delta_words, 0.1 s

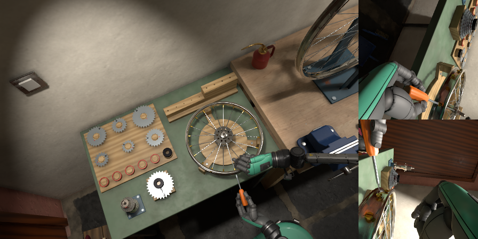R 103 1034 266, -76 42 50, -64 -31 -71, 0, tips 21 44 80, 17 48 125, 6 44 75, -10 40 66, -23 39 60. L 128 1126 141, -26 -16 95, 62 -79 3, 11, tips 14 -32 124, 22 -59 125, 6 -57 125, -10 -43 56, -22 -42 50. Base. Camera 1181, -10 91 39, 99 11 0

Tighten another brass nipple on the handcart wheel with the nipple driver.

R right 0t500500500i500500500m500500500r500500501l500500500 L down 1 tipaway 6 cw 5 tipright 23 close 11t502481493i498514495m500507497r500500500l500500500 B500500500
